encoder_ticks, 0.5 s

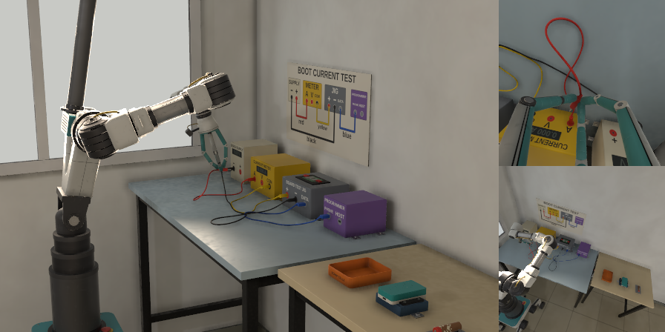R joints 120 9 -101 109 91 -84 26, 574 106 99, 27 -7 -96, 29 96 1, 4, tips 0 -17 198, 3 1 199, -4 1 200. Torso joints 217. Base. Camera -313 -2319 695, 37 90 -22, 92 -38 0
3417,2153,904,3292,3087,1097,2342,4,0,-17,198,3,1,199,-4,1,200,217,0,0,2048

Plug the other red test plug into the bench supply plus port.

3359,2004,901,3128,3039,1156,2109,18,0,-4,194,-18,-11,188,19,-10,189,218,0,0,2048
